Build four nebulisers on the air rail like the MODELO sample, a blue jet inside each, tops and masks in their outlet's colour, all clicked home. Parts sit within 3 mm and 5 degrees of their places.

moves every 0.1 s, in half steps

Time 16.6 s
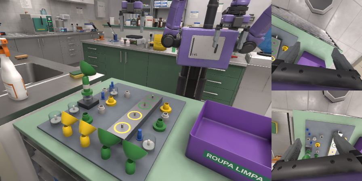C525 R494513452500600500598500478094e563458500 L603524419500600500598500478094e680466454

hold
B503500505
B512500516
B523501533
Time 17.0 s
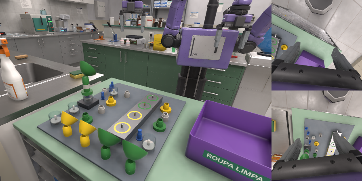C525 R496513447500600499598500481094e563458498 L606524417500600499598500481094e681466453

R502502488 L503504490 B534502549
B543502561
B549503567
R504500495 B551503572
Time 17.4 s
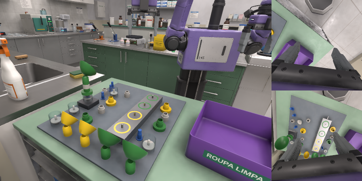C525 R509514406500600500600500499094e566458472 L623525396500600500600500499094e689466447

B550503572
B547503565
B540502556
B531502543
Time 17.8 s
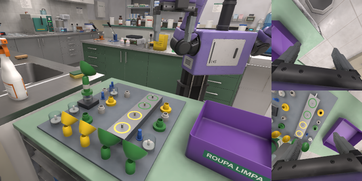C525 R530514369500600500599500517094e574458442 L644525380500600500599500517094e700466442

R498498508 B519501527
L495496509
R492496512
hold
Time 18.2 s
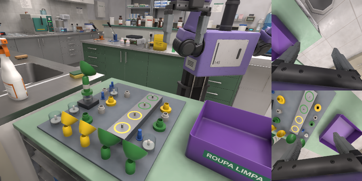C525 R534513364500600500598500520094e577458436 L647524379500600500598500520094e703466441

L497498503
hold
hold
hold
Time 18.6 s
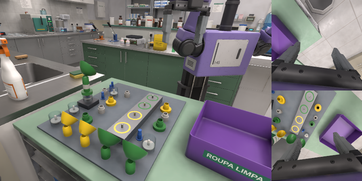C525 R534513363500600500598500520094e577458436 L647525378500600500598500520094e703466441

hold
hold
hold
hold
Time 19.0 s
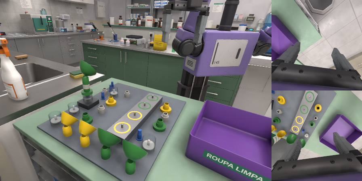C525 R534513364500600500598500520094e577458436 L647524379500600500598500520094e703466441

hold
hold
hold
R495500503499498502500
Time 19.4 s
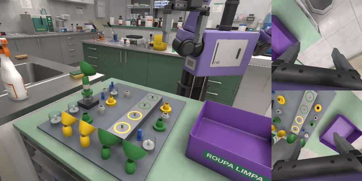C525 R534513364500600500598500520094e577458436 L647524379500600500598500520094e703466441

R484504503502496507500
R468508507504490514500
R450512511505484523500
R431514518507476532500
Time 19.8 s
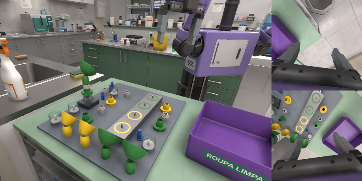C525 R528515365491600501596508526094e577458435 L647524378500600500598500520094e703466441

R414514520510468539500
R398510524514460547500
R387506524519452552500
R376498525525442559500
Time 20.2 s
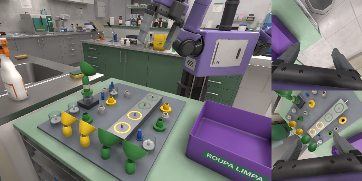C525 R514516368469595504586526545094e578458435 L647524379500600500598500520094e703466441

R371490521532434563500
R370480517540424565500
R376474506548416566500
R387470493558408567500
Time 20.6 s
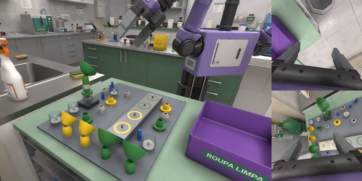C525 R490513371433574501541536584094e578458436 L647524378500600500598500520094e703466441

R404470479567400566500
R425476465574394564500
R452490453581388560500e508502501
R480510445587382556500e511502499
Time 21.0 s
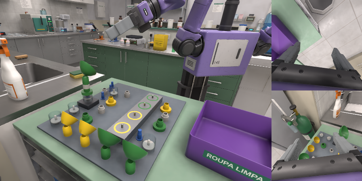C525 R478510366416550480476499597094e578458436 L647524378500600500598500520094e703466441

R510536442593376551500
R545554433588372545500
R585548401568372537500
R631518355537376521500e506504487
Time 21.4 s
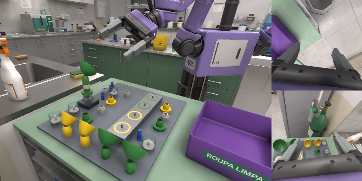C525 R485517353431546445428450548094e580458436 L647524379500600500598500520094e703466441

R676486322512380502500e501504485
R712468319502386488500e496504486
R730466348504390482500e494504485
R723472389515390492500e491504482
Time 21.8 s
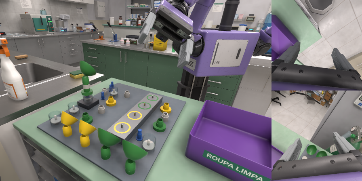C525 R519513324479551417412452492094e580459433 L647525378500600500598500520094e703466441

R685490436529382522500e483504474
R627512478538370563500e476506463
R568534511542360591500e469510454
R520546536541356602500e467512452
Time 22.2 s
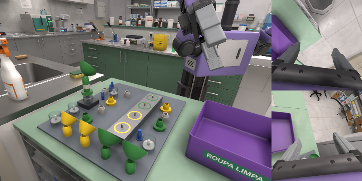C525 R539515320516570430462439431094e578460428 L647524379500600500598500520094e703466441

R487548554542360596500e467516452
R466542567542370585500e471516455
R451534572544382573500e475516460
R445524573543394560500e478516463
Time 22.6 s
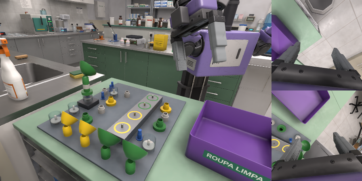C525 R534522331517592464548460422094e573463420 L647524378500600500598500520094e703466441

R440514569543406550500e479516466
R442506561540420538500e482514471
R447500552536434531500e485512476
R454496544531448523500e489510482
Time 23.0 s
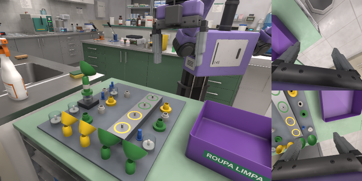C525 R524523341505599491585490447094e570465415 L647524378500600500598500520094e703466441

R465496535524462516500
R478496522516476509500
R490498511
hold
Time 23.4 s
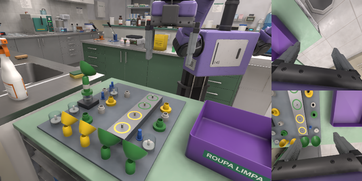C525 R521523345501600500591499459094e569466414 L647524378500600500598500520094e703466441

hold
R500500500
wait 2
R497518495500500500466
R493538489
R485570481
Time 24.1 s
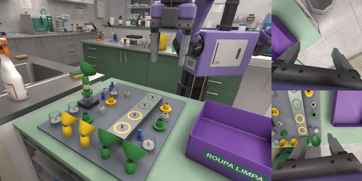C525 R520525344500600500591500459060e568467413 L647524379500600500598500520094e703466441

R481594473
R477612467499500502500e491538451
R476618465e490544446
R475620467e486550445
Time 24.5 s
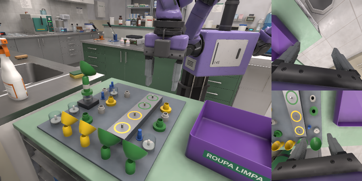C525 R517542339500600500591500459060e566472405 L647524378500600500598500520094e703466441

R477620467e480552445
R477620467
R479616468
R483598475
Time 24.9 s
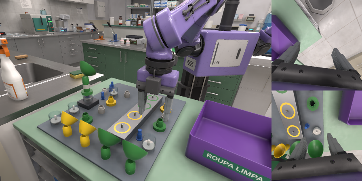C525 R514560334500600500591500459060e562481396 L647524378500600500598500520094e703466441

R490576486
R496544492
hold
hold
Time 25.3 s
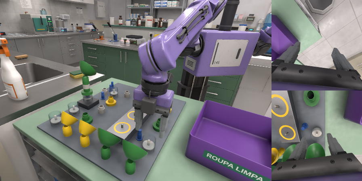C525 R512572332500600500591500459060e560486393 L647524378500600500598500520094e703466441

R500500500
hold
hold
R500516500
R502534501
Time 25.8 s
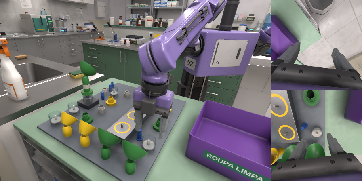C525 R512573332500600500591500459060e560486393 L647524379500600500598500520094e703466441

R501554503
R500564500e500530481
R500560500
R500552500
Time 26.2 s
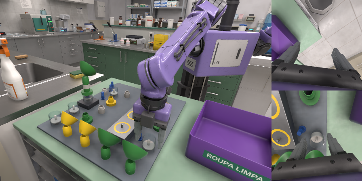C525 R512583332500600500591500459060e560490390 L647524378500600500598500520094e703466441

R500532500
hold
hold
R500500500500500500460
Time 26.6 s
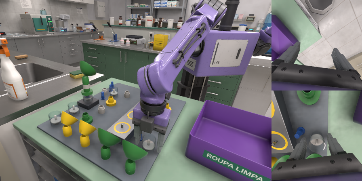C525 R512586332500600500591500459054e560492389 L647524378500600500598500520094e703466441

R500500500500500500460
R500500500500500500460
hold
R500496500
R500478500
R501454503
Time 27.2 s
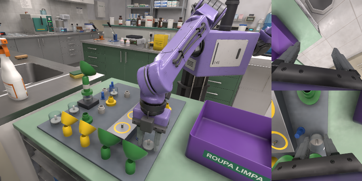C525 R512585332500600500591500459041e560492389 L647524378500600500598500520094e703466441

R502424513
R503406528
R509406557e531432548
R513420584e540428557
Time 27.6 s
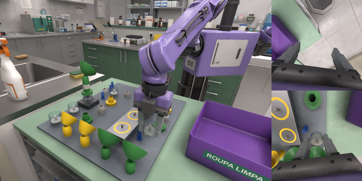C525 R512574334500600499591500460041e562483395 L647524378500600500598500520094e703466441

R517446611e549430564
R520470626e547434568
R521488637e545442569
R520496639e543448569
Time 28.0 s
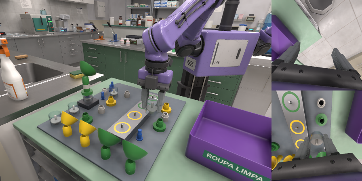C525 R515565354499600499591500459041e570472406 L647524378500600500598500520094e703466441

R519500641e540456570
R521502642e538460571
R521502642e537466573
R521502642e535470572
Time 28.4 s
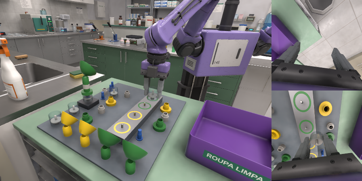C525 R518565377500600499591500459041e577464418 L647524378500600500598500520094e703466441

R520510639e531476567
R519520628e522482555
R515538595e504490527
R509548557e487498502
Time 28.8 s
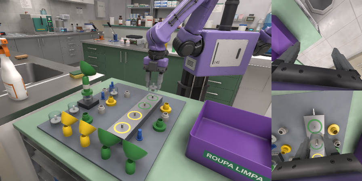C525 R521567399500600499591500459041e581461428 L647524379500600500598500520094e703466441

R504540527
R501524509
hold
hold
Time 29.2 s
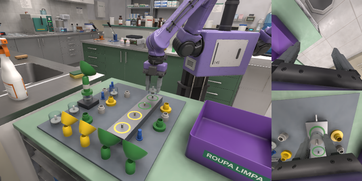C525 R522573402500600500591500459041e579461427 L647524378500600500598500520094e703466441

hold
hold
R501506498
R501512498
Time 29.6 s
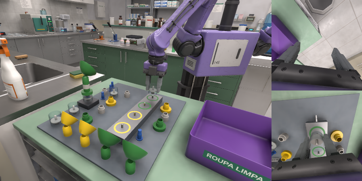C525 R522573402500600500591500459041e578461427 L647524378500600500598500520094e703466441

R503516499
R502518501
R500522500
R500526500
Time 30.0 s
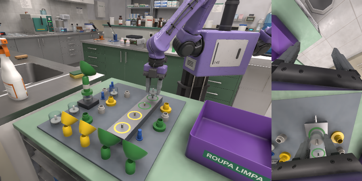C525 R522576402500600500591500459041e576461425 L647524379500600500598500520094e703466441

R498528499
R497526497
R495524496
R495530496
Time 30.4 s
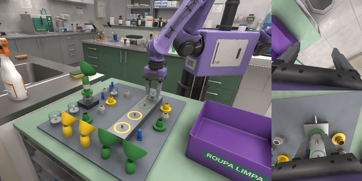C525 R522578402499600500591500459041e573461423 L648524379500600500598500520094e703466441

R495532496
hold
R497520497
R498510499
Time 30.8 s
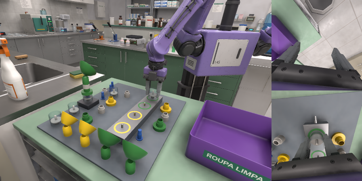C525 R522579402500600500591500460041e573462423 L648524379500600500598500520094e703466441

R498502499
R500498500
R499496502
hold
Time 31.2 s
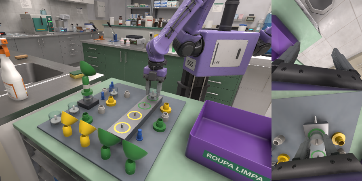C525 R522579402500600500591500460041e574461424 L647524378500600500598500520094e703466441

hold
hold
R500496500500500500515
hold
hold
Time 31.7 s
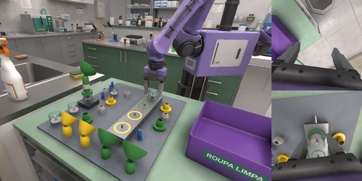C525 R522578402500600499591500459056e574461424 L647524378500600500598500520094e703466441

hold
R500488500
R500466500
R492438504500502500500e544498527
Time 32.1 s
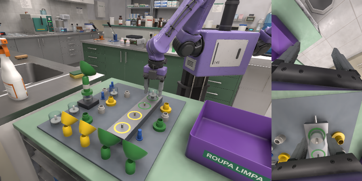C525 R522576401500600500591500460056e576461425 L647524378500600500598500520094e703466441

R480412508500508500500
R459408516500518500504
R429420523500530500500
R403448532503540499500e467506464
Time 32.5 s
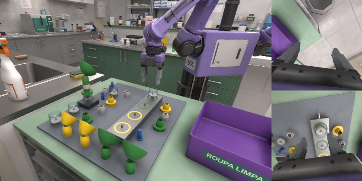C525 R517562404499600499588500452060e581460430 L647524379500600500598500520094e703466441

R388474535503546499500e444512440
R383492538503548499500e431522421
R381498537502548501500e417522433
R382502539501550503500e406522446
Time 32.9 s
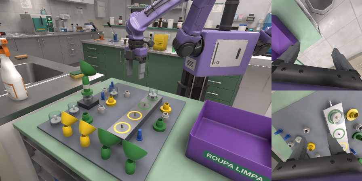C525 R498558409501600500572499431060e570463420 L647524378500600500598500520094e703466441

R381510541501550503500e397522462
R388532539499546502500e392526471
R401562533499540502500
R425582524499530502500
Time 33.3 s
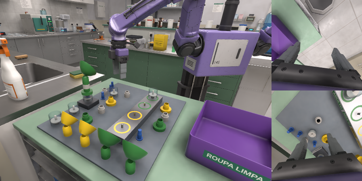C525 R481561415501600500554500416060e553467415 L647524379500600500598500520094e703466441

R455584515501520503500
R480566508
R494540504
hold
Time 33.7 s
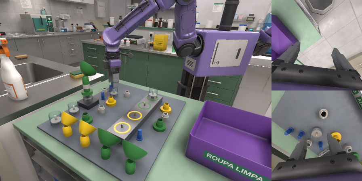C525 R474574417500600500544500410060e543471412 L647524378500600500598500520094e703466441

R500504500500500500500
hold
hold
R500514500
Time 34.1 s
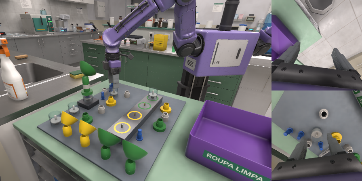C525 R473574417500600500544500410060e542471412 L647524378500600500598500520094e703466441

R502528501
R502544501
R502552501
R502552501
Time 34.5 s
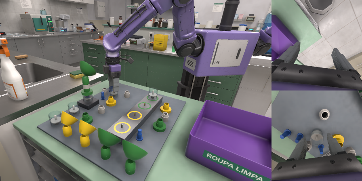C525 R474580417500600500544500410060e539473412 L647524379500600500598500520094e703466441

R502542501e480518491
R500526500
R500512500
hold
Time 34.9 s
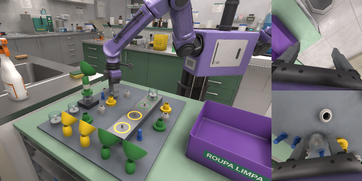C525 R474586417500600500544500410060e536475411 L647524378500600500598500520094e703466441

R500500500500500500460
R500500500500500500460
R500500500500500500460
R502500501500500500490
R502496501500500500490
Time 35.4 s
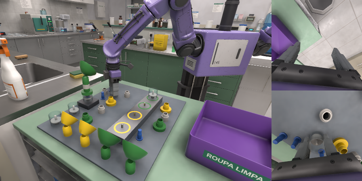C525 R474586417500600500544500410041e536475411 L647524379500600500598500520094e703466441

R502480501500500500490
R503460497
R515438486
R533424471
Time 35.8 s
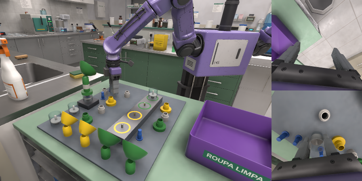C525 R474581417500600500544500410041e540473411 L647524379500600500598500520094e703466441

R556432451
R576452434
R589474422e593490484
R592488416e592496483
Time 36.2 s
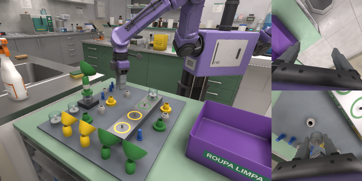C525 R485572407499600500544501410041e555469410 L647524379500600500598500520094e703466441

R595494415e588502487
R595496413e586502494
R597496416e582506499
R592498418e573508501
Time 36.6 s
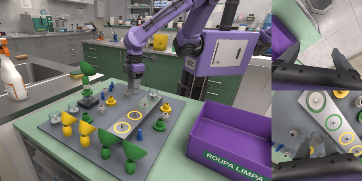C525 R501571393499600501544501410041e570470408 L647524378500600500598500520094e703466441

R574508436e553508498
R553516454e531508495
R527516475e512506495
R512510489
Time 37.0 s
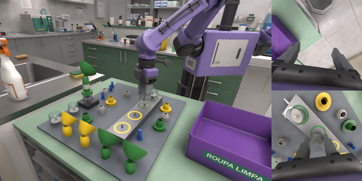C525 R511572384500600501544501410041e577471408 L647524378500600500598500520094e703466441

hold
hold
hold
R501506498
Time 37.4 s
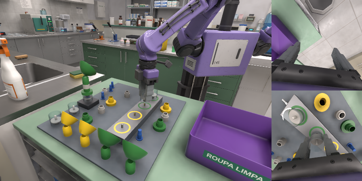C525 R511573384500600500544500410041e577471408 L647524379500600500598500520094e703466441

R501512498499500502500
R501518498
R500518500
R500522500
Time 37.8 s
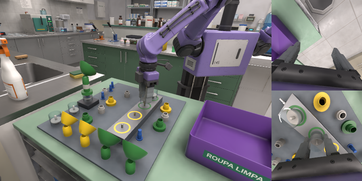C525 R512575383499600500544500410041e576472407 L647524378500600500598500520094e703466441

R500526500
R499528497
R497528497
R495526496
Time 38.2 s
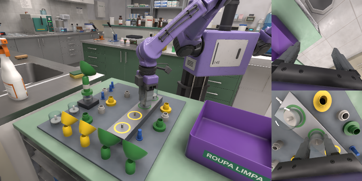C525 R511579383500600500544500410041e574473405 L647524379500600500598500520094e703466441

R494530494
R494532494
R494530494
R497520497
